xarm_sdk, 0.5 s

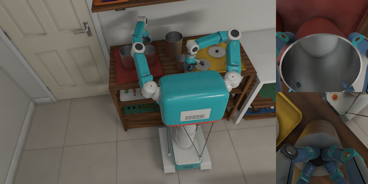R 306 -54 96, 1 -1 -100, 1 100 -1, 13, tips 0 -13 120, 8 0 120, 0 14 121, -23 0 123. L 663 268 114, 7 1 -100, 34 94 3, 99, tips 0 55 124, 56 0 124, 0 -58 124, -57 0 124. Base. Camera -740 289 1267, 60 5 -80, -6 -99 -11
right.set_servo_cartesian([306.1, -54.5, 96.1, -179.6, 0.4, 179.6])
right.set_gripper_position(90)
right.move_thumb(0.0, -13.1, 120.3)
right.move_index(7.5, 0.0, 120.3)
right.move_middle(0.0, 13.7, 121.3)
right.move_ring(-23.5, 0.0, 122.7)
left.set_servo_cartesian([663.4, 267.8, 114.2, 178.2, 3.8, 159.8])
left.set_gripper_position(670)
left.move_thumb(0.0, 55.2, 123.9)
left.move_index(56.0, 0.0, 123.6)
left.move_middle(0.0, -57.7, 123.6)
left.move_ring(-56.6, 0.0, 123.7)
base.move(0.0, 0.0, 0.0)

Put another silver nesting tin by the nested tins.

right.set_servo_cartesian([312.5, -55.2, 97.6, -179.5, 0.4, 179.6])
right.set_gripper_position(111)
right.move_thumb(0.0, -13.9, 120.0)
right.move_index(9.2, 0.0, 120.5)
right.move_middle(0.0, 15.6, 121.5)
right.move_ring(-21.4, 0.0, 122.7)
left.set_servo_cartesian([662.6, 267.9, 128.0, 178.3, 3.8, 159.8])
left.set_gripper_position(562)
left.move_thumb(0.0, 18.7, 117.7)
left.move_index(0.5, 0.0, 108.1)
left.move_middle(0.0, -0.8, 108.0)
left.move_ring(-0.9, 0.0, 108.6)
base.move(0.1, 0.0, 0.0)
